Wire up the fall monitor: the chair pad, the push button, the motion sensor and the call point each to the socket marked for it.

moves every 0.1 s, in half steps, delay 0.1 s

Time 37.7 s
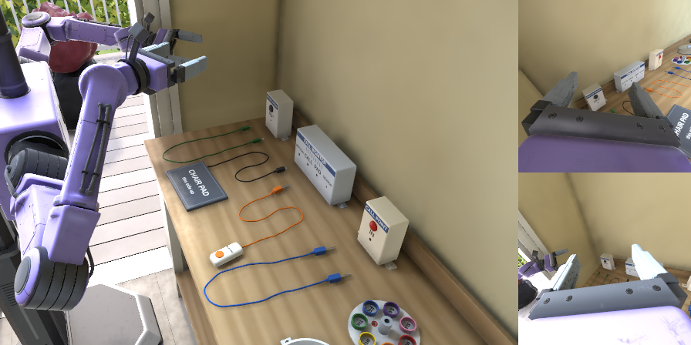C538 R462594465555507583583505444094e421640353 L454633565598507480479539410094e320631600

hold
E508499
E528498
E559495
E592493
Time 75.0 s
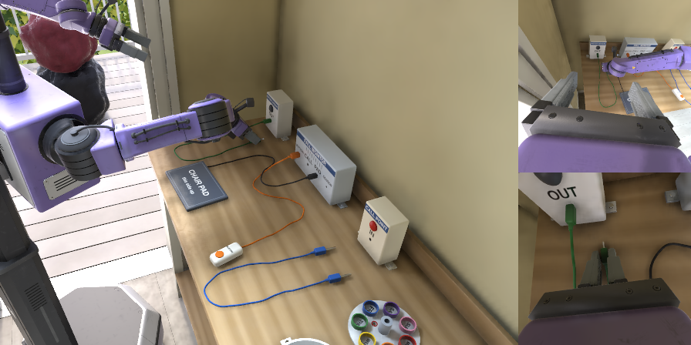C538 R501711560560574531546500411012e472635467 L418630556586550510512500401094e290598574

R500494500
R500482500
R500462500e504490489
R500440500e503476484
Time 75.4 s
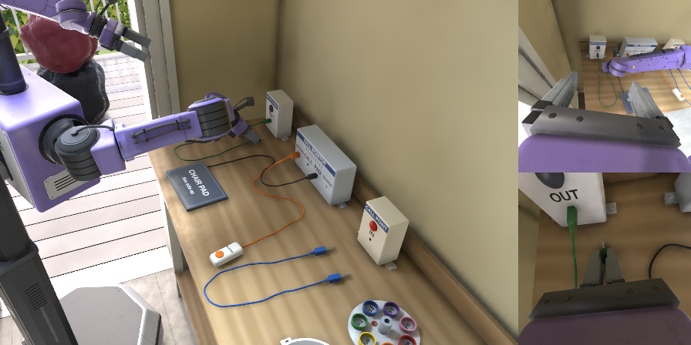C538 R501710560559574531546500411012e472635467 L418630556586550510512500401094e290598574

R499422496
R499410491
R496404480
R492398464500502500500
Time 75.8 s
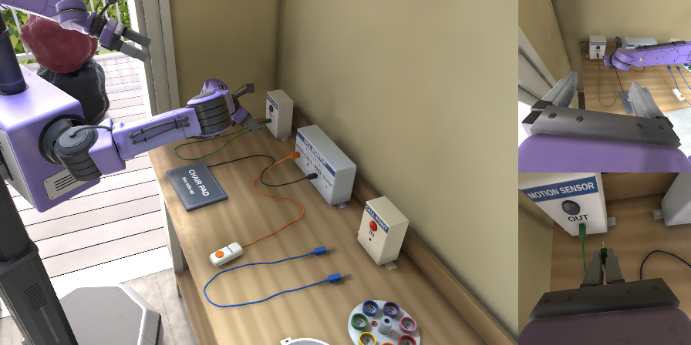C538 R501694559560574531546500411012e473627462 L418630556586550510512500401094e290598574

R495402442
R504412420500504500500
R516432400
R528452389497504501500
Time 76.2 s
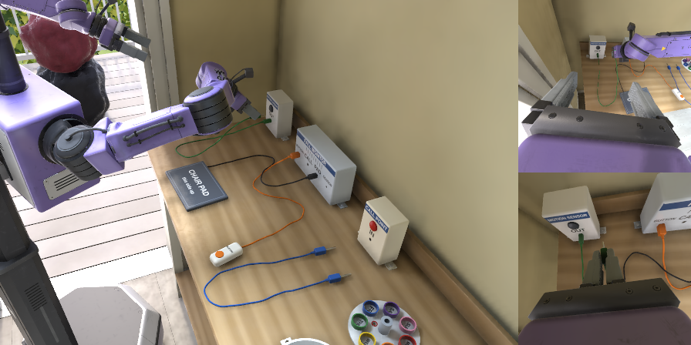C538 R501679549560574531546500411012e474621452 L418630556586550510512500401094e290598574

R539470382497504501500
R548484381
R552492380500504500500
R552498380500504500500
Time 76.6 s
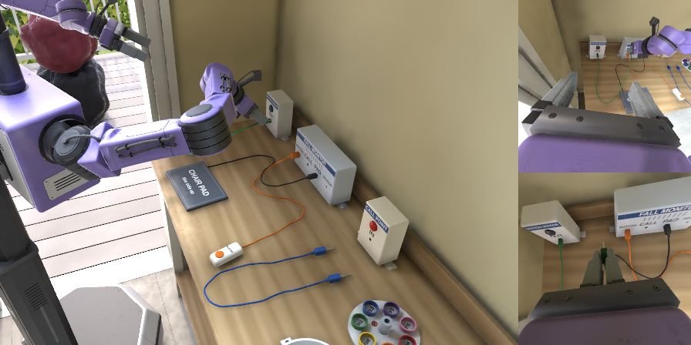C538 R507674529560574530544500410012e475620432 L418630556586550510512500401094e290598574

R554502381500504500500
R553508383500504500500
R555514383498504499500
R557520384498504499500
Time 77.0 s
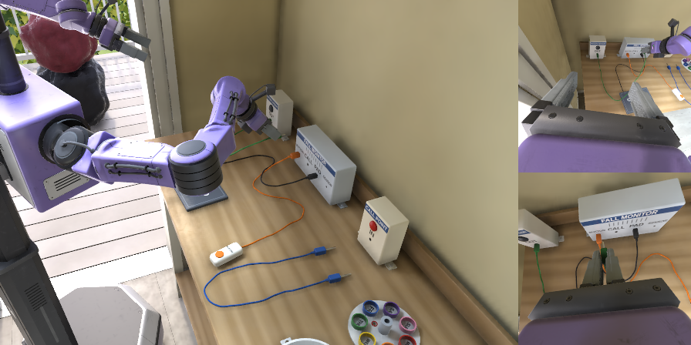C538 R517674508561574529542501409012e471629411 L418630556586550510512500401094e290598574

R555532389498504499500
R555548398500504500500
R552564414500504500500
R551578430
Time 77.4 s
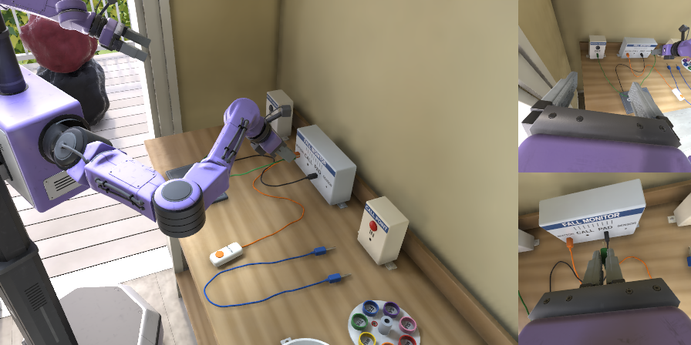C538 R526680489561574527541500409012e464642397 L418630556586550510512500401094e290598574

R547584452
R546584468
R538572480500502500500
R528554490
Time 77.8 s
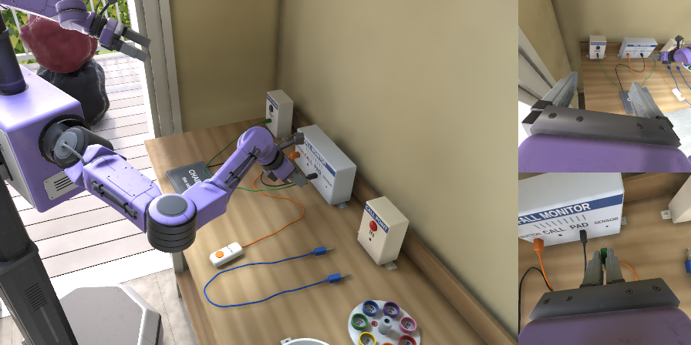C538 R535694481562574527540500408012e461648392 L418630556586550510512500401094e290598574

R516532495
R507516498
hold
hold
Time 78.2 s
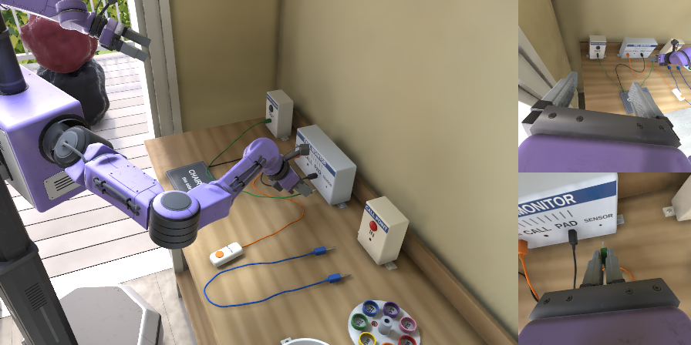C538 R538700479562574526539500408012e462647393 L418630556586550510512500401094e290598574

hold
R507498504
R518498508
R529498513
R536498518
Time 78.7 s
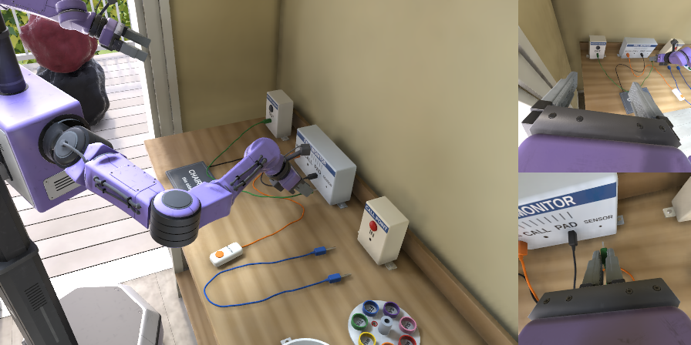C538 R539700480562574526539500408012e463646394 L418630556586550510512500401094e290598574

R536498518
R529498513
R520500508
R515500505
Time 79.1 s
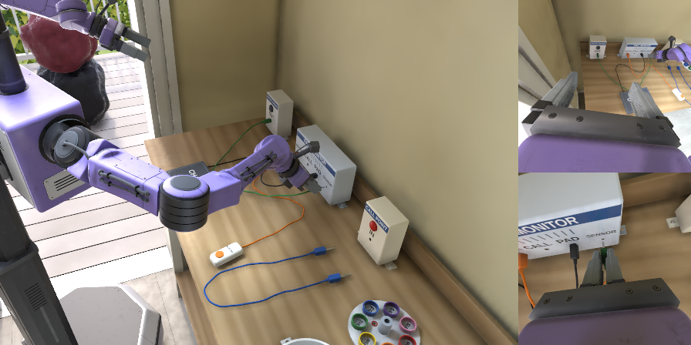C538 R545700483562574526539500408012e467641400 L418630556586550510512500401094e290598574

R510500503
R506498502500498500500
hold
hold
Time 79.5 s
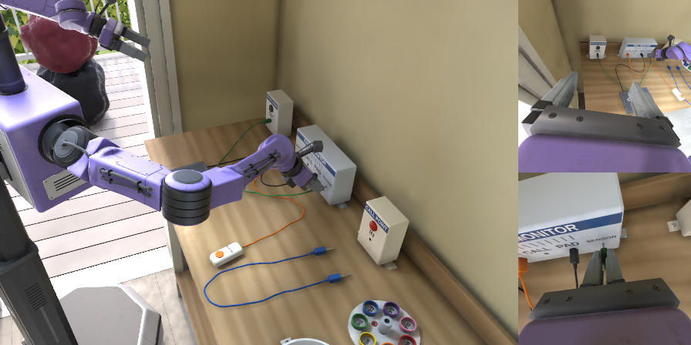C538 R547700483561575526539500408012e468639401 L418630556586550510512500401094e290598574

hold
R509500505
R513500506
R518500508501500496500
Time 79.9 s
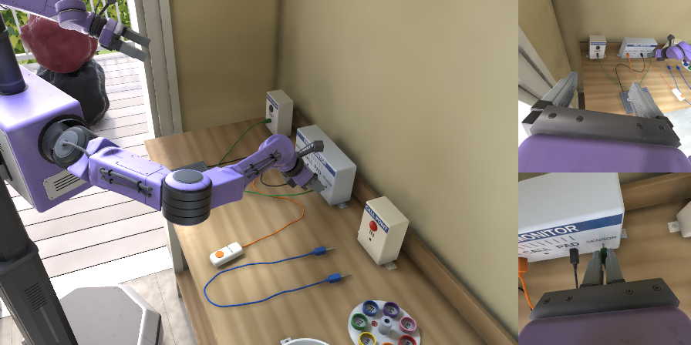C538 R547700484561575527540500408012e468639401 L418630556586550510512500401094e290598574

R520498510
R524498512
R528498511502500494500
hold
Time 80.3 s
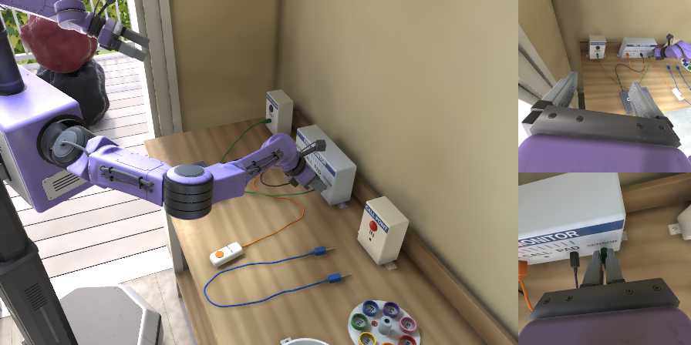C538 R549700484561575526539500408012e469638404 L418630555586550510512500401094e290598574

hold
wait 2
R513498506501500496500
R508498502
R502498501501500498500
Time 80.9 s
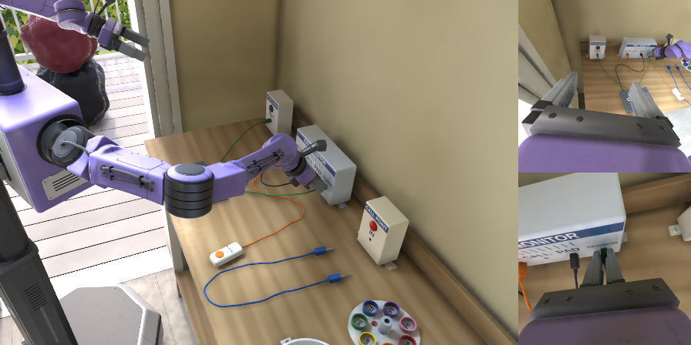C538 R549700484561575526539500408012e469637404 L418630555586550510512500401094e290598574

R498500499
hold
R497500501
hold
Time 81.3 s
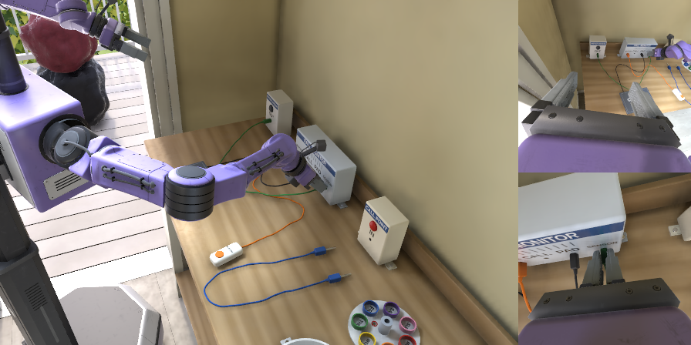C538 R549700484562574526539500408012e469638403 L418630556586550510512500401094e290598574

hold
R497498501500500500528
hold
hold
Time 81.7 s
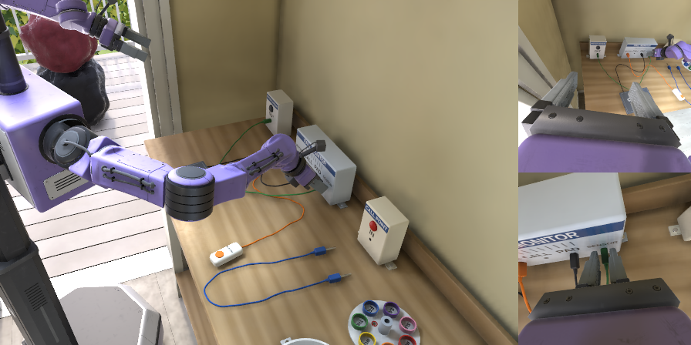C538 R549700484562574526539500408035e469638403 L418630556586550510512500401094e290598574

hold
R496494499
R491484495
R478460489
R465434479
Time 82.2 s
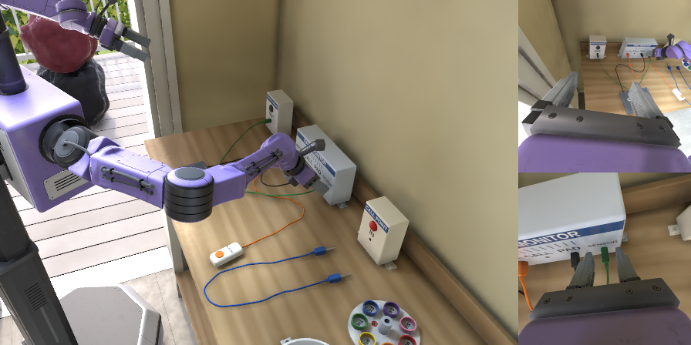C538 R548699484562574526539500408040e468639402 L418630556586550510512500401094e290598574

R461424456
R471430424500502500500
R487450393499506502500e439572439
R502472373499508502500e434568444
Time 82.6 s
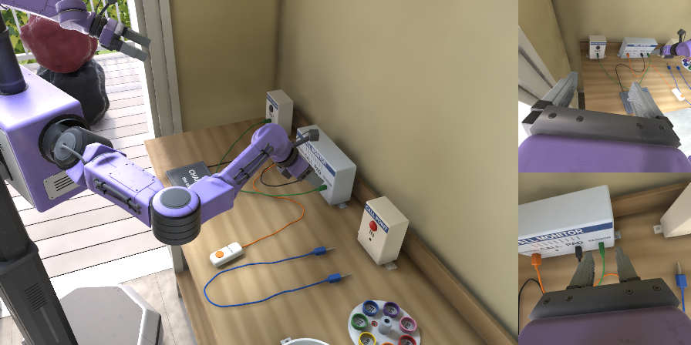C538 R542687477562574526539500408040e462647393 L418630556586550510512500401094e290598574

R509490363499508502500e433560452
R512500359500506500500
R514510360500506500500
R514516362498508499500
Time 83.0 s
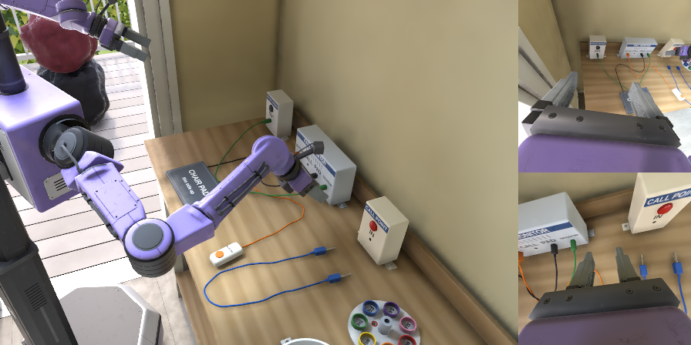C538 R543684452563574524535501406040e447661382 L418630556586550510512500401094e290598574

R513524364498508499500
R513530366498508499500
R513534370500508500500
R513534378
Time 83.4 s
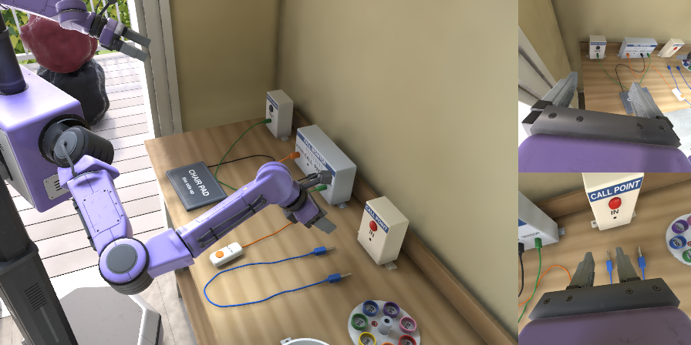C538 R546687431564574521532500405040e439665379 L418630556586550510512500401094e290598574

R511530399500506500500
R507524425
R504514455
hold
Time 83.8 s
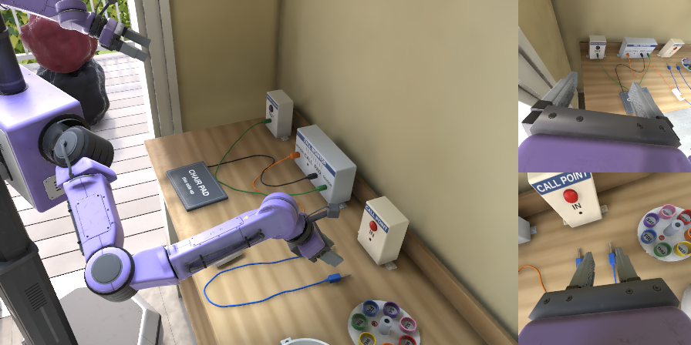C538 R547693412564574520529500404040e433669378 L418630556586550510512500401094e290598574

hold
R500500500
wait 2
R501510503
R505522506
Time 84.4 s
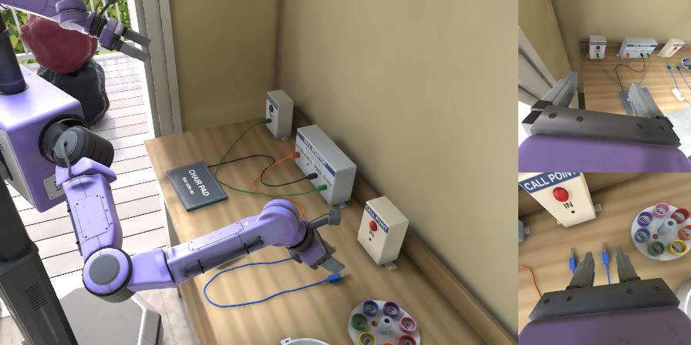C538 R548694409564574519528500404040e433669377 L418630556586550510512500401094e290598574

R508542509
R512560510
R510568509
R506566506
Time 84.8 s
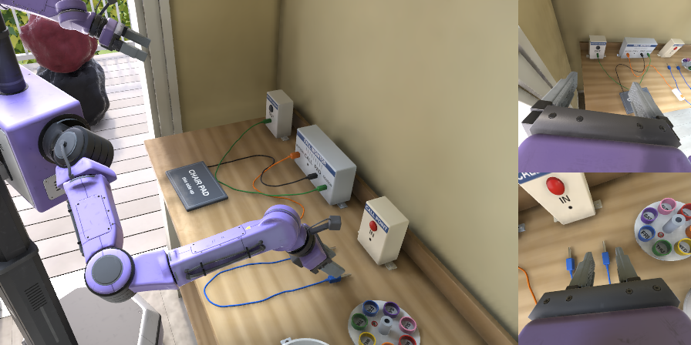C538 R549700411564574519528500404040e433670378 L418630556586550510512500401094e290598574

R503552503
R499538502
R500520500
hold
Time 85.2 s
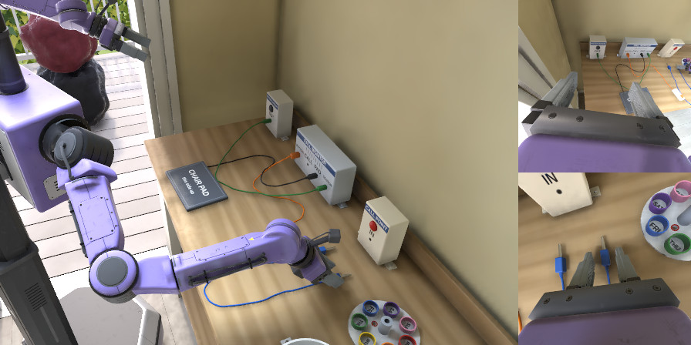C538 R550711412564574519528500404040e433673380 L418630556586550510512500401094e290598574

hold
hold
R500500500500500500460
hold
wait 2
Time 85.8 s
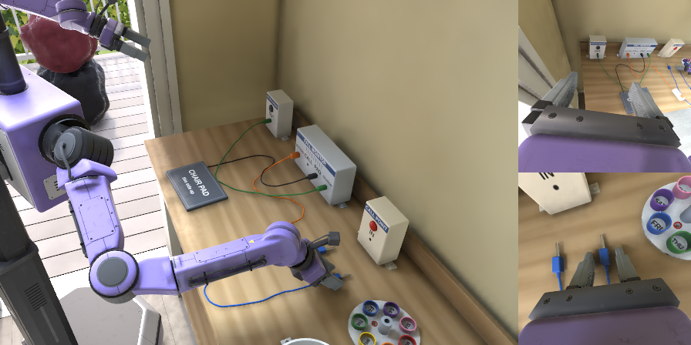C538 R550711411564574519528500404040e433673380 L418630556586550510512500401094e290598574

hold
hold
R497496501
R497488501
R499478502
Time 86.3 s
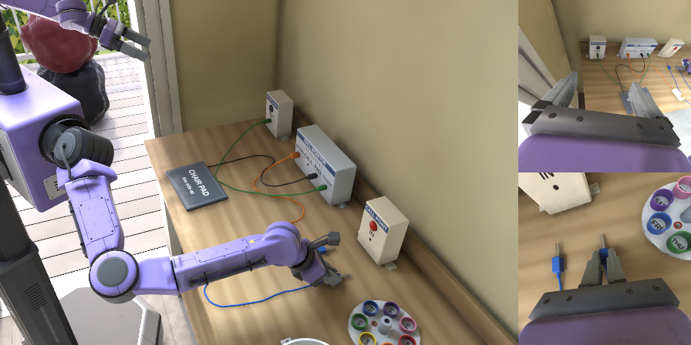C538 R550711411564574519528500404015e433673380 L418630556586550510512500401094e290598574

R501458503
R503440511500496500500
R506436535500490500500
R512446562500482500500
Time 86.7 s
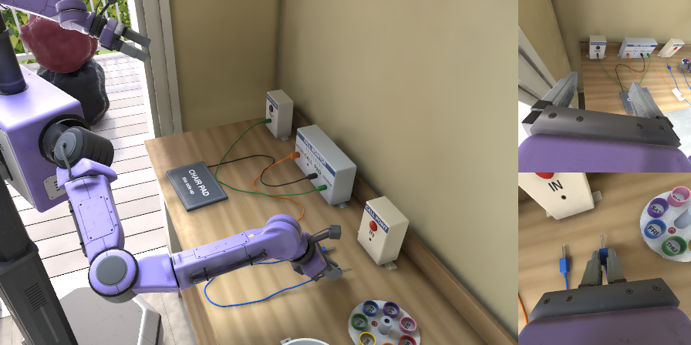C538 R550703413564574520529500404015e435670379 L418630556586550510512500401094e290598574

R525472573500482500500
R537498568500486500500
R538512547
R529514528
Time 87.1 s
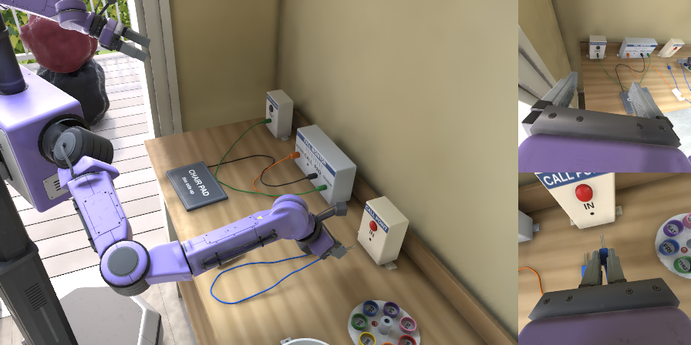C538 R554699423562574525538500407015e441667381 L418630556586550510512500401094e290598574

R515508513
hold
hold
hold
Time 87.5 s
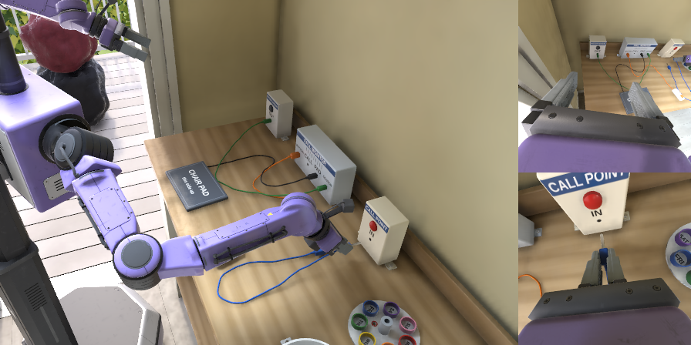C538 R558700427562574526539500408015e445666383 L418630556586550510512500401094e290598574

hold
R508502502500498500500
R515502507
R526500512
R531500514
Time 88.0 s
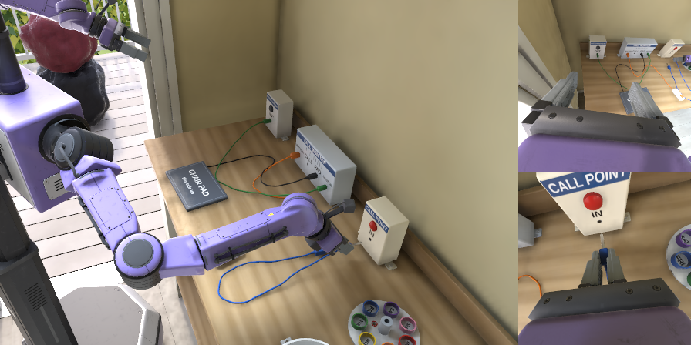C538 R559701427562574527539500408015e446665384 L418630556586550510512500401094e290598574

R531500514
R526500512
R518498508
R513498504
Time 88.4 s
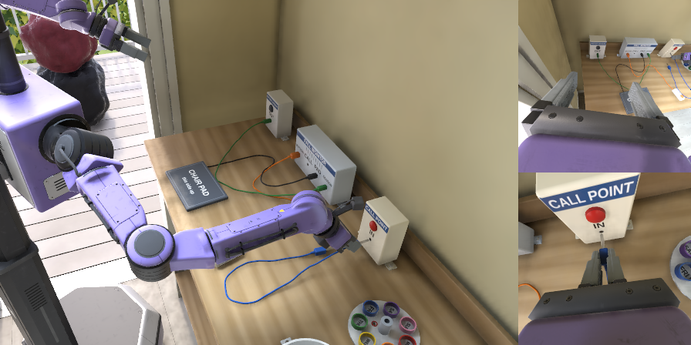C538 R564701430562574527539500408015e452662387 L418630556586550510512500401094e290598574

R510498503
hold
hold
hold
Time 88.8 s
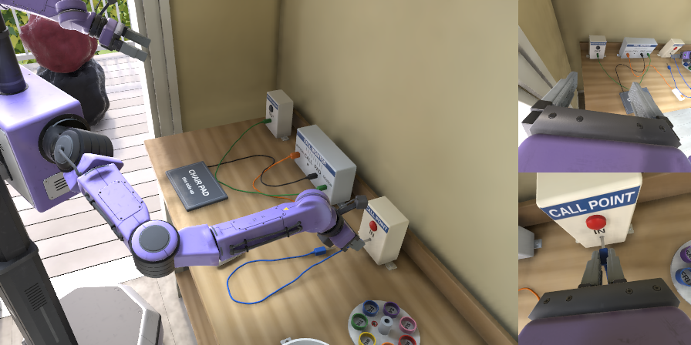C538 R566701430562574527539500408015e453661387 L418630556586550510512500401094e290598574

R507500504
R513500506
R520500510
R524500512501500498500
R529500513
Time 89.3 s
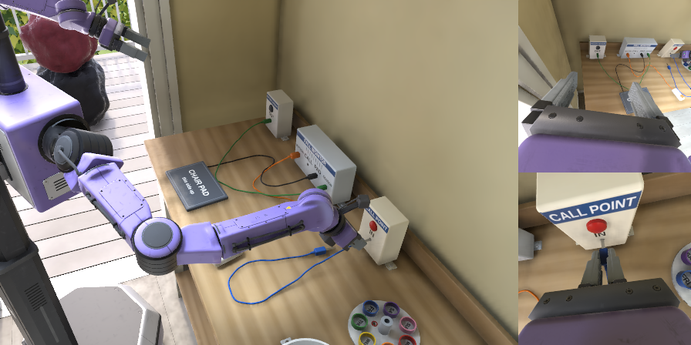C538 R567701431561574527539500408015e454659388 L418630556586550510512500401094e290598574

R531500514
R531500514501500496500
R536500513
R529500513
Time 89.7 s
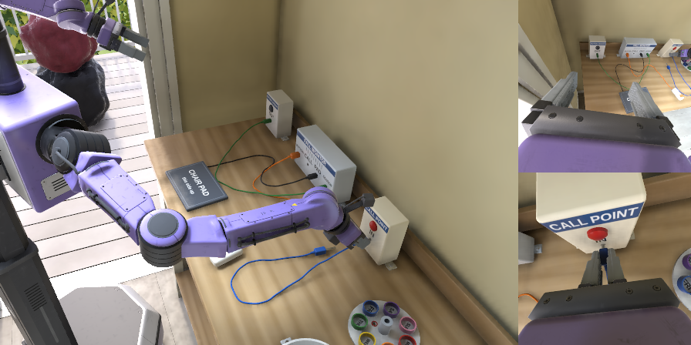C538 R570701432561575527540500408015e458656391 L417630555586549510512500401094e291598574

R520500508 L505502504
hold
hold
hold
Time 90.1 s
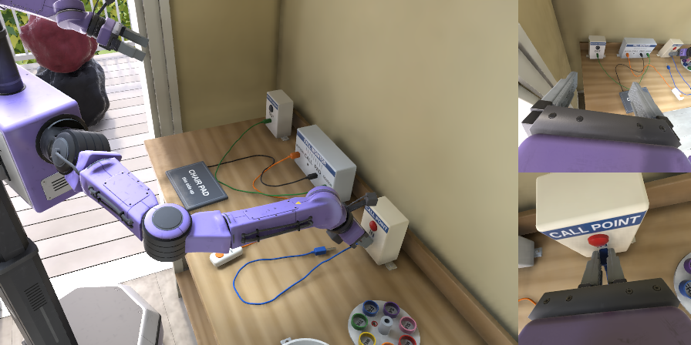C538 R571701433561575526539500408015e459654392 L417630555586549510512500401094e290598574

R513500504 L510504503
R508500502501500496500
R502500501
R498500499501500498500
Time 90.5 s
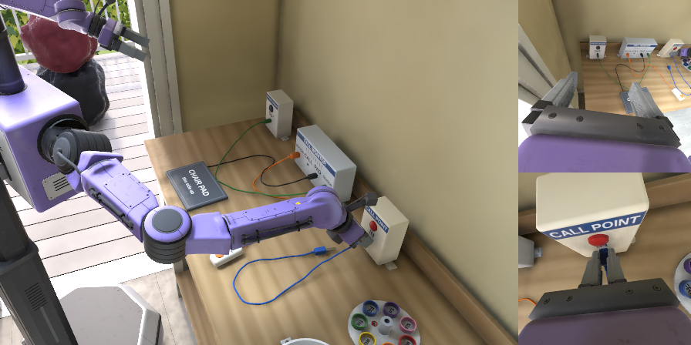C538 R571701433561574526539500408015e459655391 L418630556586550510512500401094e290598574

R497500501 L502500501
R496500499
hold
L500500500
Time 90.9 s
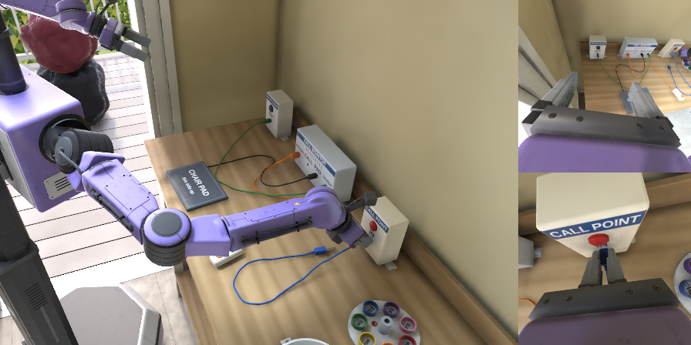C538 R571701433562574526539500408015e458656391 L418630556586550510512500401094e290598574

hold
R496500499500498500525
hold
hold
hold
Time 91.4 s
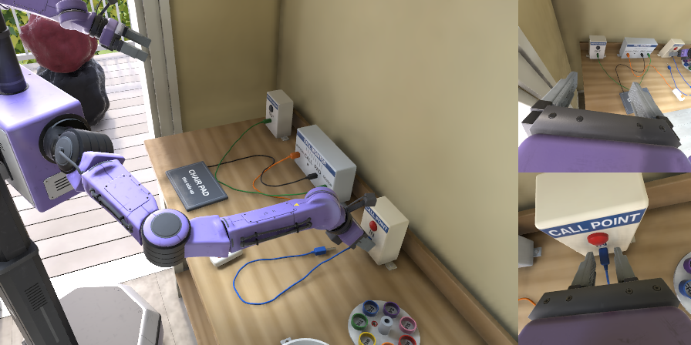C538 R571701432562574526539500408040e457656390 L418630556586550510512500401094e291598574

R501498504
R497492503 L499500502
R490478499
R476458490
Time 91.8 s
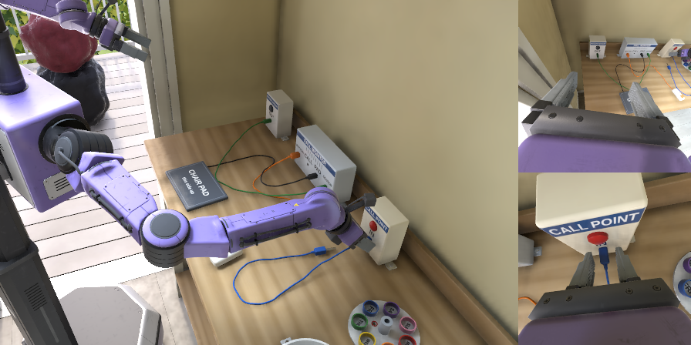C538 R571700433562574527540500408040e457656390 L418630556586550510512500401094e291598574

R462438486
R443428487500502500500
R426428489500506500500
R407456496499510502500
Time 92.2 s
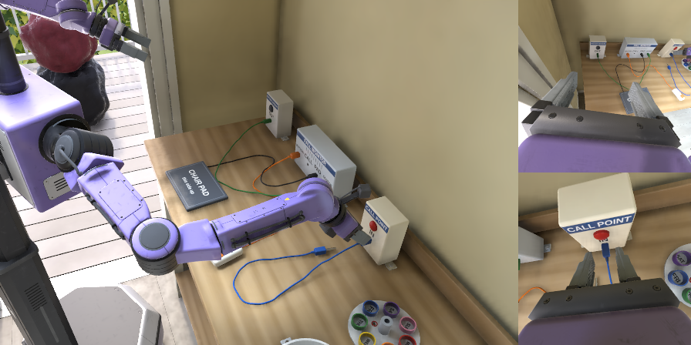C538 R565691431562574527539500408040e453660387 L418630556586550510512500401094e290598574

R398490504499512502500
R403526509499512502500
R417542510500512500500
R441542509
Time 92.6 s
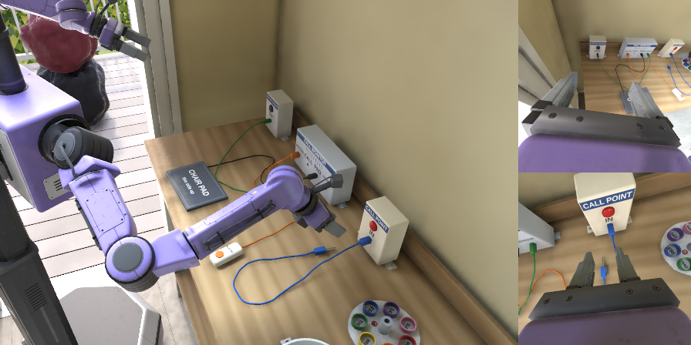C538 R548687431563574522533500406040e441666381 L418630556586550510512500401094e290598574

R460532506
R480518504499502502500
hold
hold
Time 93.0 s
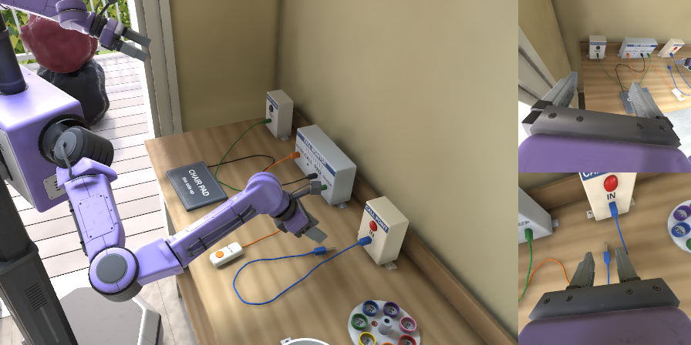C538 R540693432564574520530500405040e434670379 L418630556586550510512500401094e290598574

hold
hold
R504510501500500500494
R508522502500502500500
R513544504500504500500e505516510
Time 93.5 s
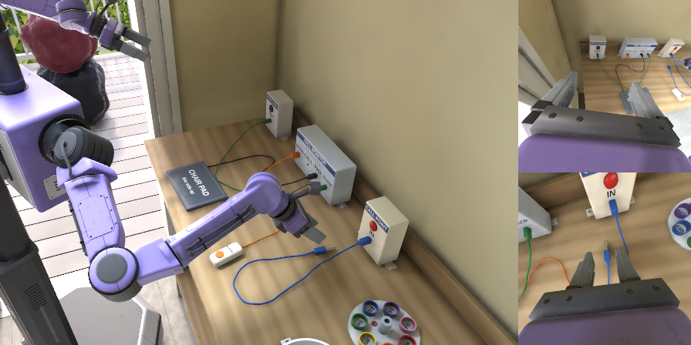C538 R540694432564574519529500404034e434670379 L418630556586550510512500401094e290598574

R517560505
R515568505500504500500
R511564504
R506552502
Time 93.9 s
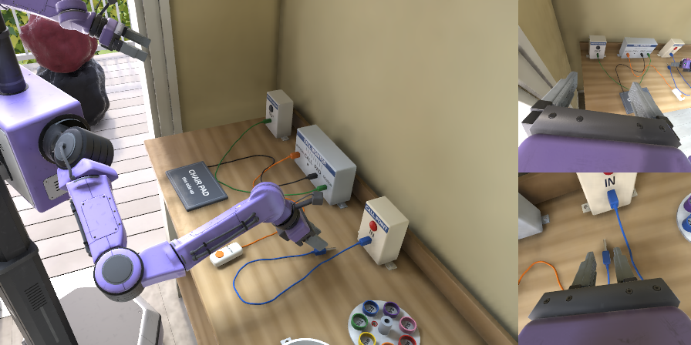C538 R543705433564575518527500404034e436673381 L418630556586550510512500401094e290598574

R502538501
R500522500
hold
hold
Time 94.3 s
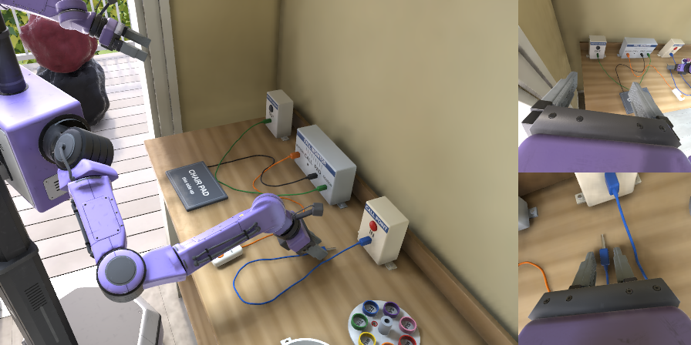C538 R543711433564574518527500404034e435675382 L418630556586550510512500401094e290598574

hold
R500500500500500500466
hold
hold
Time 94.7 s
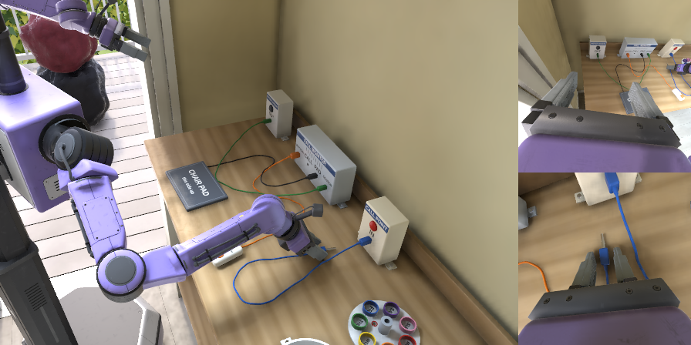C538 R543711433564574518527500404019e435675382 L418630556586550510512500401094e290598574

hold
R500498500
R500486500
R500470500
R497448501
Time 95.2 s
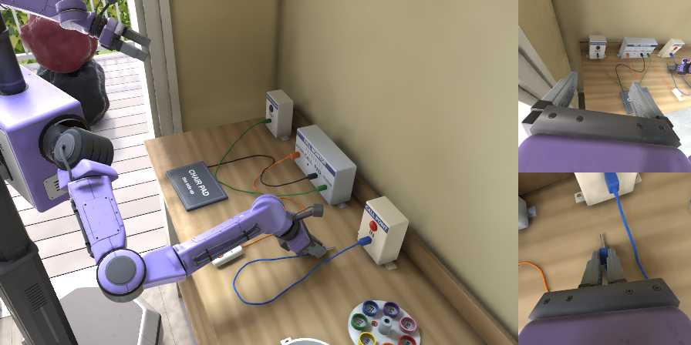C538 R544710433564574518527500404015e436674381 L418630556586550510512500401094e290598574

R497428501
R495410503
R492400504
R487390508
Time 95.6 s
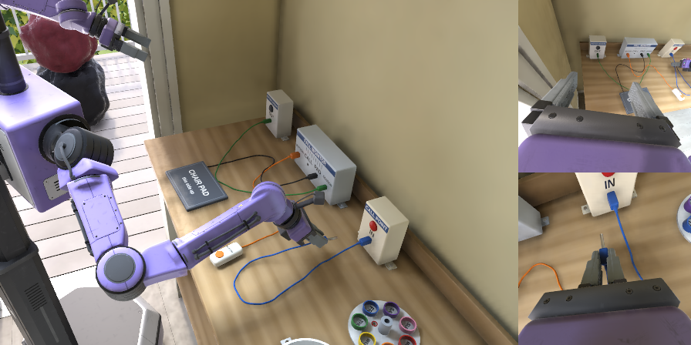C538 R543697433564574518527500404015e437670380 L418630556586550510512500401094e290598574

R481382513500498500500
R476374518500496500500
R469374524
R467380540500496500500
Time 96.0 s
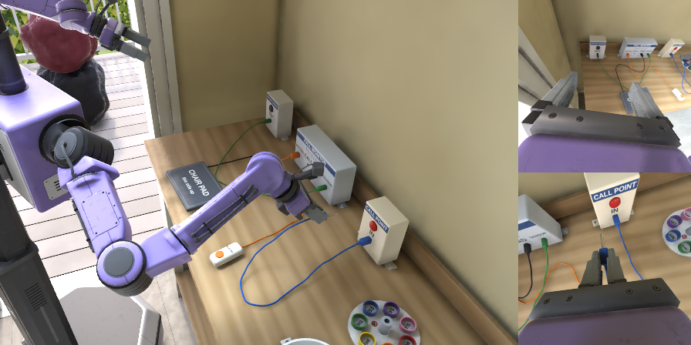C538 R540679435564574518528500404015e440666380 L418630556586550510512500401094e290598574

R463390558500496500500
R462410582500494500500
R460430603
R461456618500494500500
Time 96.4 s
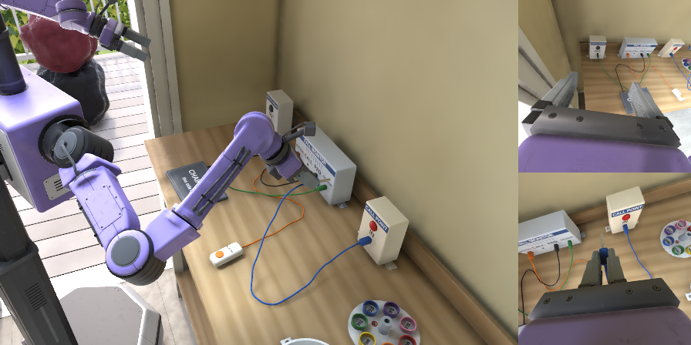C538 R534660444564574520530500405015e446658381 L418630556586550510512500401094e290598574

R463476625
R465496627500494500500
R466510628
R467528626502494501500
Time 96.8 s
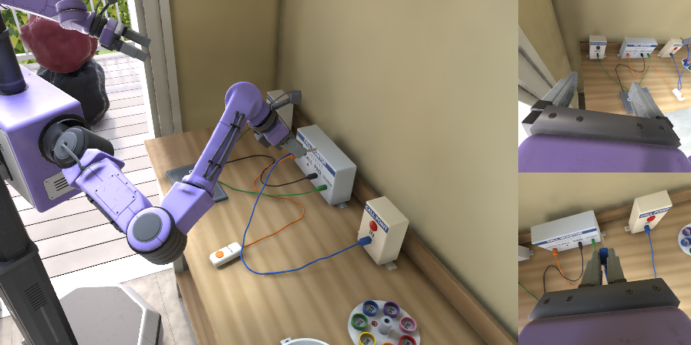C538 R527654465563574522533499406015e456649387 L418630556586550510512500401094e290598574

R469546620502494501500
R475572605502494501500
R481592586500494500500
R489612568
